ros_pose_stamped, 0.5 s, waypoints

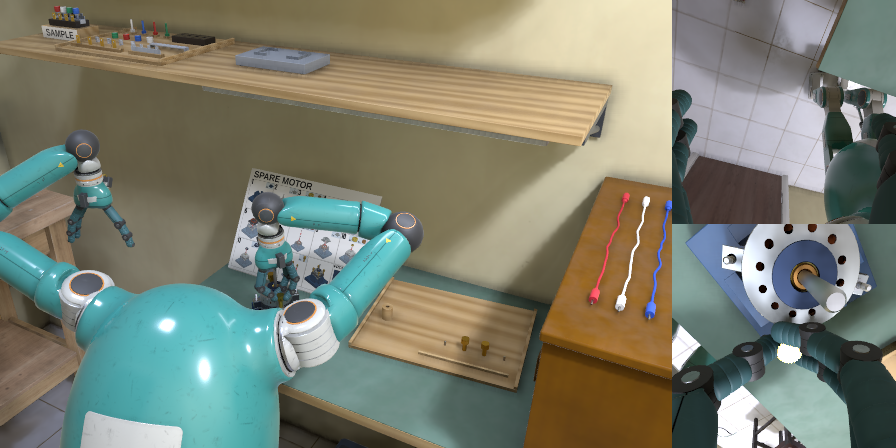R 344 -89 978, 4 -4 -100, 70 -72 6, 0, tips 0 -11 144, 12 -1 143, -12 14 146. L 319 341 1095, 0 0 -100, 0 -100 0, 126, tips 0 75 145, 12 -74 147, -12 -74 147. Camera -834 -500 1815, 86 20 -46, 22 -98 0
right_pose: {position: {x: 0.3440, y: -0.0893, z: 0.9782}, orientation: {x: 0.926, y: 0.376, z: 0.013, w: 0.027}}
right_gripper: {position: 0.0002}
right_thumb: {thumb_x: 0.0000, thumb_y: -0.0107, thumb_z: 0.1437}
right_index: {index_x: 0.0115, index_y: -0.0006, index_z: 0.1425}
right_middle: {middle_x: -0.0115, middle_y: 0.0137, middle_z: 0.1462}
left_pose: {position: {x: 0.3195, y: 0.3413, z: 1.0947}, orientation: {x: -1.000, y: 0.000, z: 0.000, w: 0.000}}
left_gripper: {position: 0.1261}
left_thumb: {thumb_x: 0.0000, thumb_y: 0.0751, thumb_z: 0.1454}
left_index: {index_x: 0.0115, index_y: -0.0740, index_z: 0.1466}
left_middle: {middle_x: -0.0115, middle_y: -0.0740, middle_z: 0.1466}

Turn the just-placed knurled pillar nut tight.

right_pose: {position: {x: 0.3466, y: -0.0883, z: 0.9777}, orientation: {x: 0.999, y: -0.028, z: 0.005, w: 0.026}}
right_gripper: {position: 0.0000}
right_thumb: {thumb_x: 0.0000, thumb_y: 0.0160, thumb_z: 0.1266}
right_index: {index_x: 0.0115, index_y: -0.0098, index_z: 0.1381}
right_middle: {middle_x: -0.0115, middle_y: -0.0162, middle_z: 0.1303}
left_pose: {position: {x: 0.3198, y: 0.3416, z: 1.0947}, orientation: {x: -1.000, y: -0.001, z: 0.000, w: 0.000}}
